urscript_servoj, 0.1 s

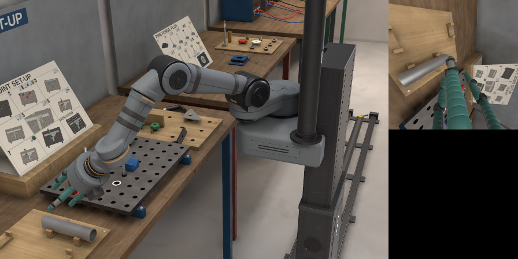R joints -66 6 59 81 -87 48 -17, 561 514 121, 72 -3 -69, 58 57 58, 63. Torso joints 860. Base. Camera -300 1414 917, 38 -81 -45, -91 -41 -4
servoj([-1.1469, 0.1084, 1.0379, 1.4153, -1.5195, 0.8373, -0.2899])
rq_move(129)
set_torso([0.860])
set_base([0.000, 0.000, 0.0000])

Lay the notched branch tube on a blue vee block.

servoj([-1.1796, 0.0721, 1.0325, 1.5430, -1.6482, 0.8493, -0.3273])
